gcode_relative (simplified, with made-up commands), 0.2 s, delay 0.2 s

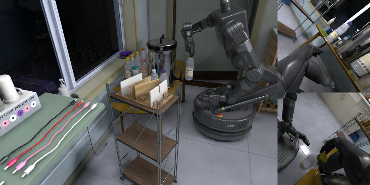R 324 -9 708, -1 0 -100, -17 99 0, 22, tips 17 28 124, 24 64 125, 5 66 125, -10 43 55, -22 42 51. L 223 113 419, 76 -65 0, -65 -76 -1, 96, tips 15 10 123, 21 -104 125, 3 -103 125, -13 -104 122, -28 -101 104. Base. Camera 519 1562 1278, 14 -85 -51, -99 -12 -6

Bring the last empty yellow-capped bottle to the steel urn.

T1 G91 G1 X-9.1 Y11.9 Z-26.1 A-0.1 B0.1 C-6.4 S7.2
